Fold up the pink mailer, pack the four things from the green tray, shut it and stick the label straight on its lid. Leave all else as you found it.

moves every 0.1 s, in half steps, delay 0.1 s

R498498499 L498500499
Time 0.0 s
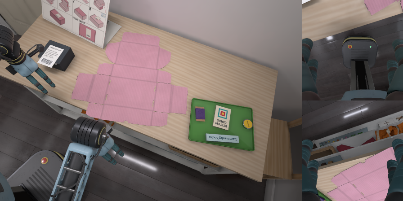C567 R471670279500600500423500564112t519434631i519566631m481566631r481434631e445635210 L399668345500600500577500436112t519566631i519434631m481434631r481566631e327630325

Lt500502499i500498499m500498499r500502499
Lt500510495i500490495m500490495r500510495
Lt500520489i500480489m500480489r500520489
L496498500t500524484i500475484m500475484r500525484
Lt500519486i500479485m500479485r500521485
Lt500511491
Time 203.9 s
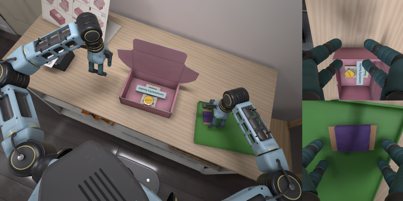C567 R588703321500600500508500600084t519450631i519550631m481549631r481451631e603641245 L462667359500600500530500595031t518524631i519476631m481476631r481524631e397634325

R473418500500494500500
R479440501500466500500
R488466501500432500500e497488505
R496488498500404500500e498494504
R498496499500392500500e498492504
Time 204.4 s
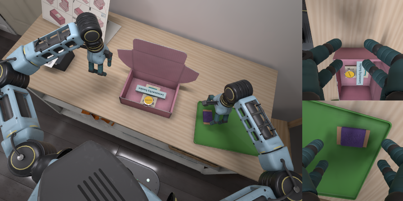C567 R584691321500600501486499599084t519450631i519550631m481549631r481451631e603637246 L462667359500600500530500595031t518524631i519476631m481476631r481524631e397634325

R499498497500390500500
R499498497500390500500
R499500497500390500500
R501500498500388500500
R501500498500388500500
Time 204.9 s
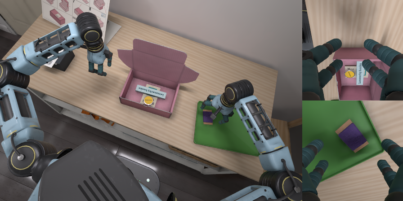C567 R584691321499600501421499561084t519450631i519550631m481549631r481451631e603636246 L462667359500600500530500595031t518524631i519476631m481476631r481524631e397634325

R498498499500394500500
R498498499500424500500
R498500499501456498500
R499500497e498492504
Re499492502
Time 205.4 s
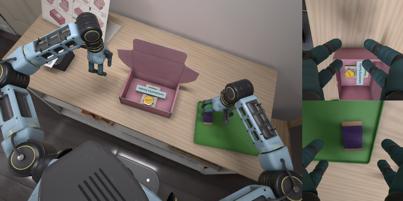C567 R584691321499600500400499509084t519450631i519550631m481549631r481451631e603637246 L462667359500600500530500595031t518524631i519476631m481476631r481524631e397634325

R499498497500500500500
hold
hold
R500518500t500512500i500489500m500489500r500511500
R500536500t500504500i500495500m500495500r500504500
R500552500t500504500i500496500
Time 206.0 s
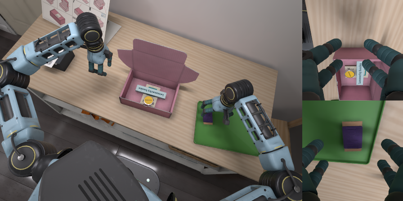C567 R584691321500600500400499508081t519452631i519548631m481548631r481452631e603636246 L462667359500600500530500595031t518524631i519476631m481476631r481524631e397634325

R500554500t500505500i500495500m500496500r500504500
R501554498t500505500m500496500
R499552497t500505500i500495500m500495500
R499546497t500501500i500498500m500499500r500501500
R499538497t500505500i500493500m500493500r500507500
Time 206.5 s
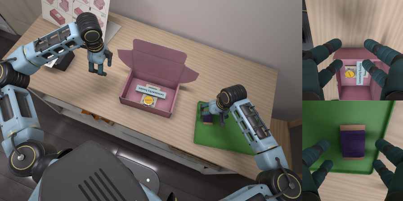C567 R584702321499600500400499508064t519460631i519540631m481540631r481459632e603640247 L462667359500600500530500595031t518524631i519476631m481476631r481524631e397634325

R499532497t500501500i500499500m500499500r500502500
R498526499t500504500i500495500m500495500r500505500
R498518499t500498500i500502500m500501500r500499500
hold
hold
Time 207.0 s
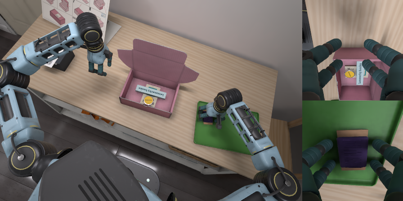C567 R584709321499600500400499508056t519464631i519536631m481537631r481463632e602643247 L462667359500600500530500595031t518524631i519476631m481476631r481524631e397634325

hold
R501500498
Rr500498500
Rt500505500i500495500m500495500r500505500
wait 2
Rt500505500i500495500m500495500r500505500
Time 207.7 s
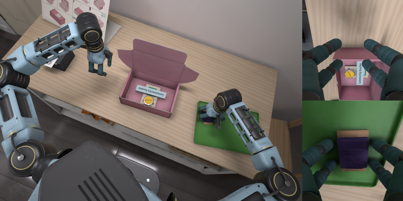C567 R584709321500600500400500508054t519465631i519535631m481534631r481465631e602643247 L462667359500600500530500595031t518524631i519476631m481476631r481524631e397634325

Rt500505500i500495500m500495500r500505500
Rt500505500i500495500m500495500r500505500
Rt500505500i500495500m500494500r500505500
Rt500505500i500495500m500494500r500506500
Rt499500500i500499500m500499500
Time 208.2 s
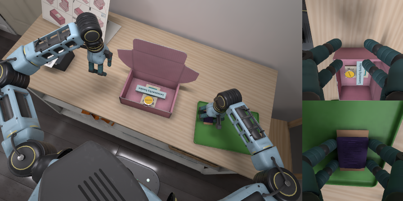C567 R584709321500600500400500508044t519470631i519530631m481529632r481469632e602643247 L462667359500600500530500595031t518524631i519476631m481476631r481524631e397634325

Rt500503499i500495499m500495499r500504499
Rt500506498i500490497m500490497r500509497
Rt500510497i500485496m500484495r500514496
R499496497m500485496
R499486497t500509498
R498472499
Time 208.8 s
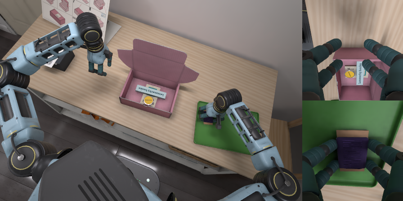C567 R584709321500600500400500508041t519471630i519529631m481528631r481471631e602643247 L462667359500600500530500595031t518524631i519476631m481476631r481524631e397634325

R500456500
R499446497
R499438497
R499446497e502478501
R499464497
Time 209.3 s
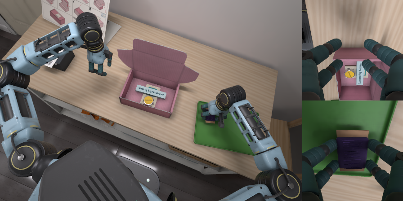C567 R584701321500600501400499508041t519471630i519529631m481528631r481471631e603641246 L462667359500600500530500595031t518524631i519476631m481476631r481524631e397634325

hold
hold
hold
R478470509500502500500
R454442519500504500500
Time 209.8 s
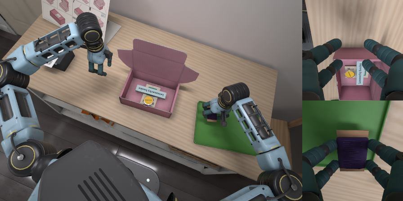C567 R584697321500600500400499508041t519471630i519529631m481528631r481471631e603638246 L462667359500600500530500595031t518524631i519476631m481476631r481524631e397634325

R421432531500508500500
R399444540500510500500
R382460545500510500500e455480578
R378470550500510500500e446480583
R375478551500510500500e440484582
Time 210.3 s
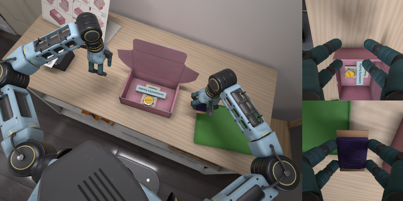C567 R567686328500600500401500514041t519471630i519529631m481528631r481471631e598635256 L462667359500600500530500595031t518524631i519476631m481476631r481524631e397634325

R373486550500512500500e430488583
R373492550502512501500
R373498550502512501500
R375498551502512501500
R375500551502510501500
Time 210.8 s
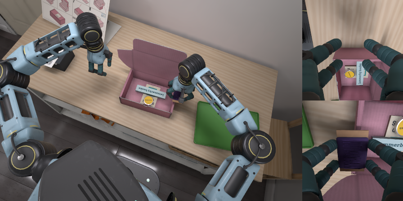C567 R542684339500600500402500522041t519471630i519529631m481528631r481471631e584632273 L462667359500600500530500595031t518524631i519476631m481476631r481524631e397634325

R375500551502510501500
R378502550502510501500e389500555
R395520543502510501500e396506545
R417542534
R451568520502504501500
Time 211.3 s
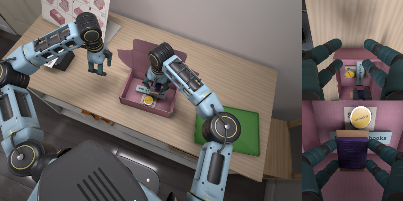C567 R517685349500600499404500529041t519471630i519529631m481528631r481471631e563633286 L462667359500600500530500595031t518524631i519476631m481476631r481524631e397634325

R478582509
R495580502
R501568498
R502550496
R502536496
